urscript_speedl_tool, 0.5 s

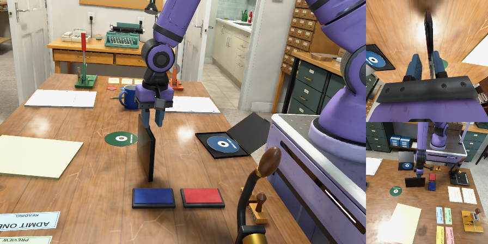R -55 337 796, -2 100 6, -92 0 -39, 28. Camera 499, 4 38 92, 100 -10 0

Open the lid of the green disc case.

speedl(in_tool([0.002, -0.003, 0.007, 0.00, 0.00, 0.01]), a=5)
rq_move(180)
